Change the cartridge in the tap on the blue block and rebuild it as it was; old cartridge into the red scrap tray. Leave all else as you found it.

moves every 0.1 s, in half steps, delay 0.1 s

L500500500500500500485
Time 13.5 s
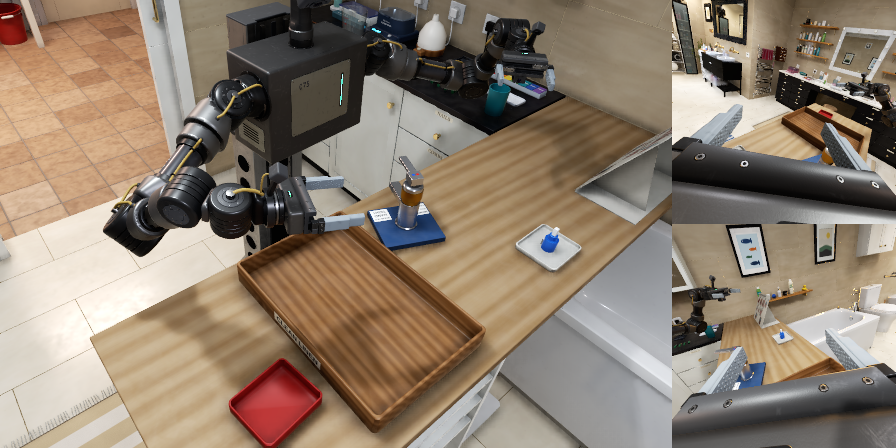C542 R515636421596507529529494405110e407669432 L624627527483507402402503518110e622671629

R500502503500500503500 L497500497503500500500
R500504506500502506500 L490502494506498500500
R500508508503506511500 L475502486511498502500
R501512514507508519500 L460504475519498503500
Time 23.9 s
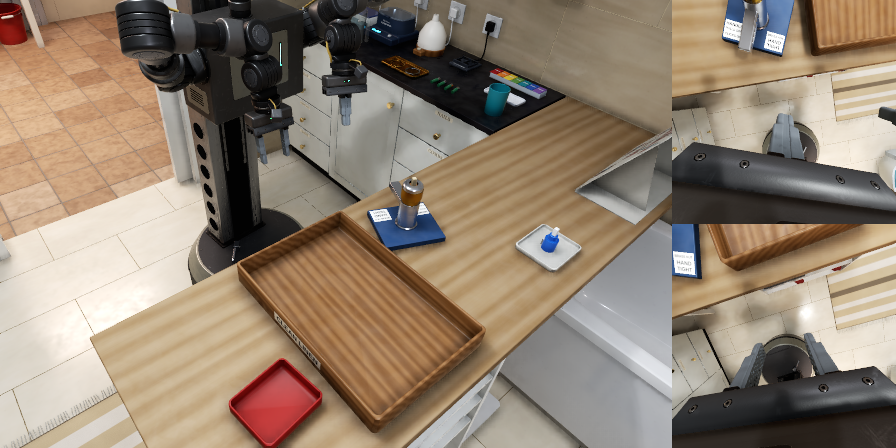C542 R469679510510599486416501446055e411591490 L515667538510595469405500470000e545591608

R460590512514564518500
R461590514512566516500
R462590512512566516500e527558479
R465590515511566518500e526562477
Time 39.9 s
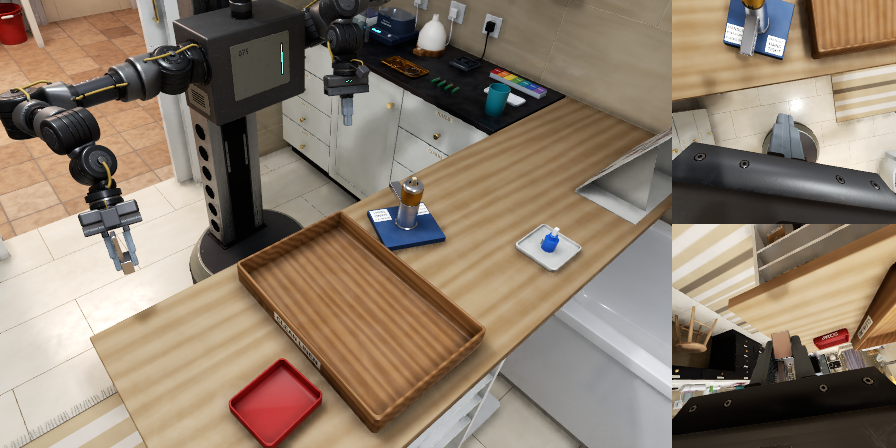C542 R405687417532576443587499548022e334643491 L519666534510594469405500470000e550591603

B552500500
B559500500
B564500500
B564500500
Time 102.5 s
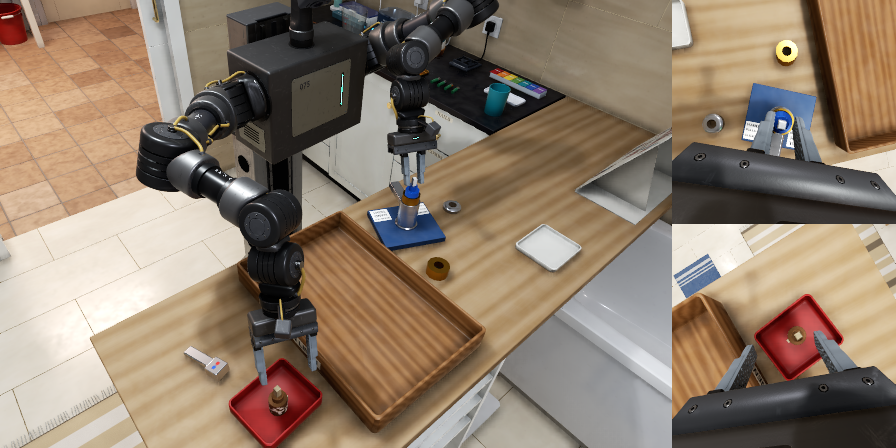C542 R492693368511592462411492455081e435620427 L558678491515591461404504472026e587589557

R581500583504436528500e566470508
R593502594505426531500e579466511
R599502602507420531500e586466515
R599502602509420529500
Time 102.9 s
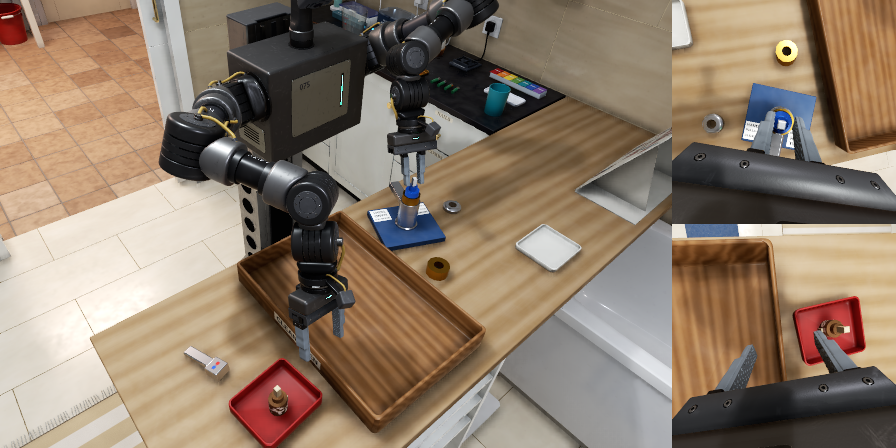C542 R509693385508595469444479420081e448614429 L558678491515591461404504472026e587589557

R598500603509420526500
R599500602508418524500
R601500603508418524500
R599502602508418521500
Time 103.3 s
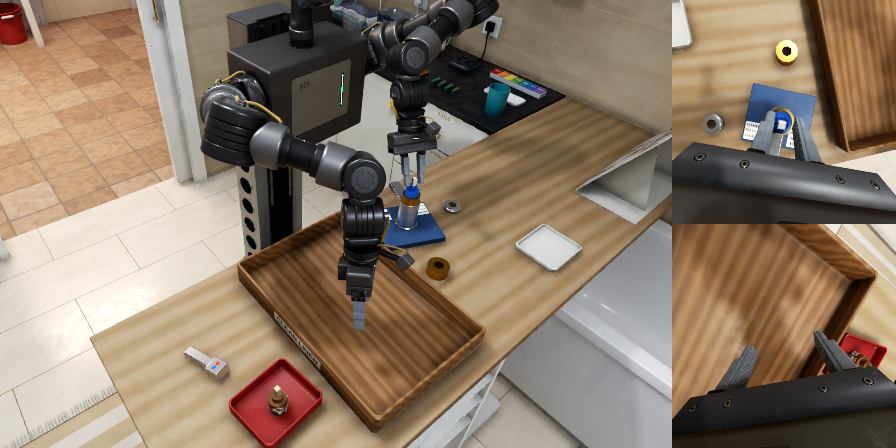C542 R528694405506597478498478402081e467610434 L558678490515591461404504472026e587589556

R599502602510418519500
R598502601509416516500e598486552
R598500601511416515500e598486561
R597500602512416513500
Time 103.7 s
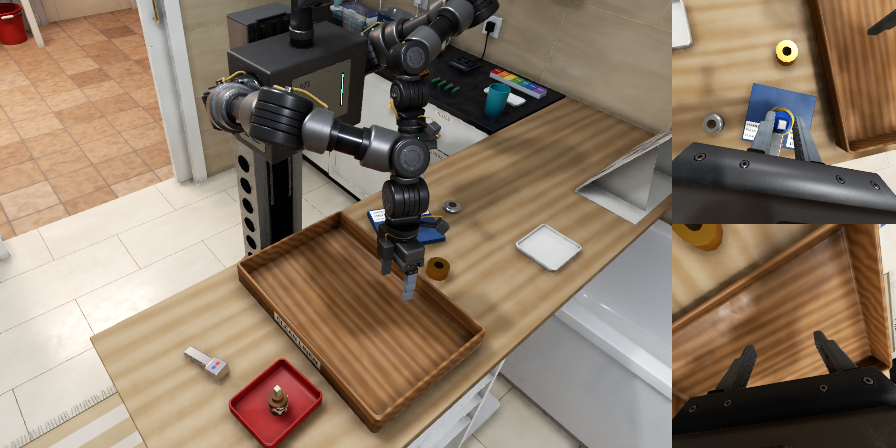C542 R547694425503599487553487416081e486607444 L558679490515591461404504472026e587589556

R598502601512418511500 L500500500
R593512597510420509500
R583526584510430506500
R569540572509440505500
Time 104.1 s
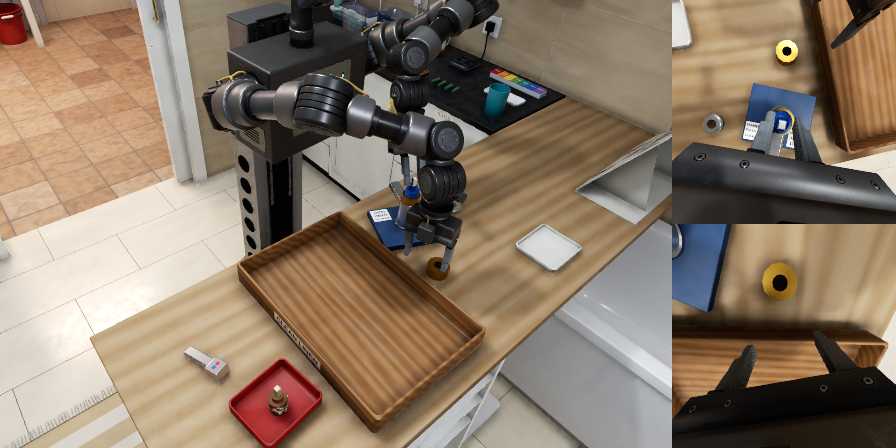C542 R565696444501600496589497454081e504609458 L558679491515591461404504472026e587589556

R553550555506454502500
R541554542504466501500
R524544524503480500500
R512530513503488500500
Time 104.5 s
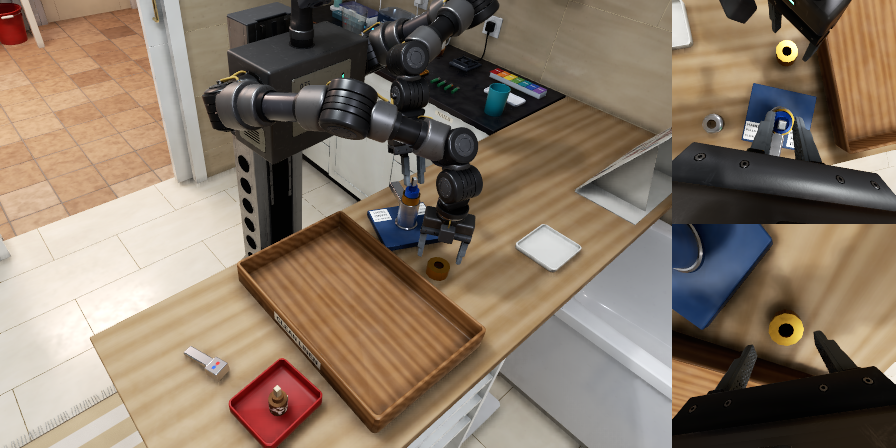C542 R574706453500600499598500478081e514616465 L558679490515591461404504472026e587589556

R503514503
hold
hold
hold
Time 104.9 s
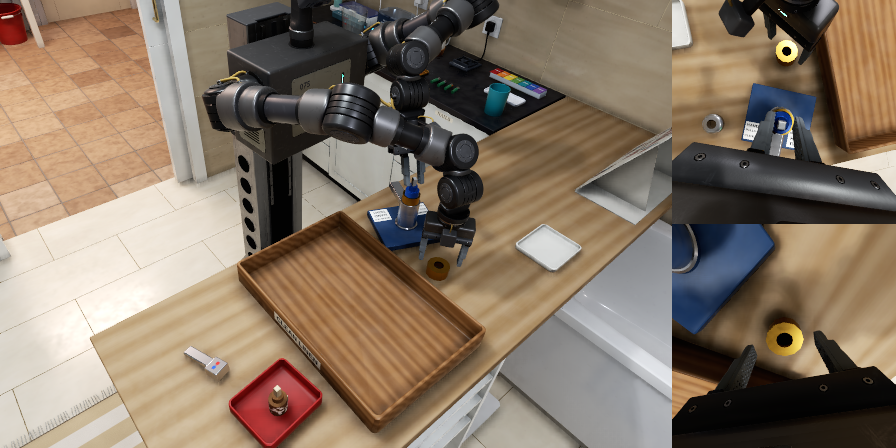C542 R574707453500600500598500480081e514617465 L558679490515591461404504472026e587589556

R500508500
R501516499500502500490
R500532497
R501542499
R500540500
